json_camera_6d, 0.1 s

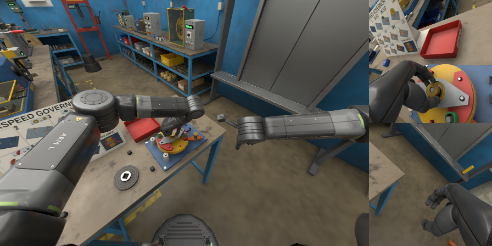R 252 96 559, 0 71 71, 67 -53 53, 31, tips 15 24 124, 24 70 126, 6 70 125, -10 40 66, -22 39 60. L -64 54 629, 0 70 72, 98 12 -13, 29, tips 15 -24 125, 24 -68 125, 6 -68 126, -10 -40 66, -21 -39 60. Base. Head 0 45. Camera 579, 0 -70 -71
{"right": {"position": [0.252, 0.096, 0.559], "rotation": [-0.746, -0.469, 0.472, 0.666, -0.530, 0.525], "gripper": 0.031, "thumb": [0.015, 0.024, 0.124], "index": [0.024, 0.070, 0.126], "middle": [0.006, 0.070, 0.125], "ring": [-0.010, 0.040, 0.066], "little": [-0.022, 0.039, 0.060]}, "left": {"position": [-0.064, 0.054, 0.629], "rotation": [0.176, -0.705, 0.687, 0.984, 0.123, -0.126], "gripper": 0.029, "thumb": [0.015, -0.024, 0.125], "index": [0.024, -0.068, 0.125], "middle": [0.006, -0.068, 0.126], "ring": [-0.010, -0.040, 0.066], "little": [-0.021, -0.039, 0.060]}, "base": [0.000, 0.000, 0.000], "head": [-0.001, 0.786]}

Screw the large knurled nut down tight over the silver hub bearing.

{"right": {"position": [0.251, 0.096, 0.559], "rotation": [-0.747, -0.469, 0.472, 0.665, -0.531, 0.525], "gripper": 0.031, "thumb": [0.014, 0.024, 0.125], "index": [0.024, 0.070, 0.126], "middle": [0.006, 0.069, 0.125], "ring": [-0.010, 0.040, 0.066], "little": [-0.021, 0.039, 0.059]}, "left": {"position": [-0.064, 0.054, 0.629], "rotation": [0.658, -0.541, 0.524, 0.753, 0.465, -0.465], "gripper": 0.013, "thumb": [0.016, -0.037, 0.122], "index": [0.023, -0.064, 0.124], "middle": [0.006, -0.063, 0.124], "ring": [-0.010, -0.040, 0.063], "little": [-0.020, -0.039, 0.057]}, "base": [0.000, 0.000, 0.000], "head": [-0.001, 0.786]}
